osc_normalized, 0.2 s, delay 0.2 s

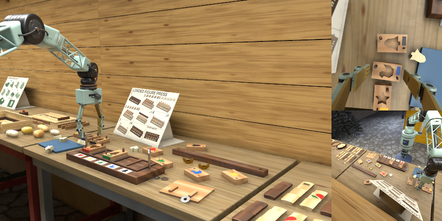R 992 407 886, 0 0 -100, -100 4 0, 106. Base. Camera -4 -1063 1306, 73 66 -17, 67 -74 -1

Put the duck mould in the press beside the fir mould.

[0.000, -0.001, -0.011, 0.000, 0.000, 0.000, -0.20, 0.000, 0.000, 0.000]
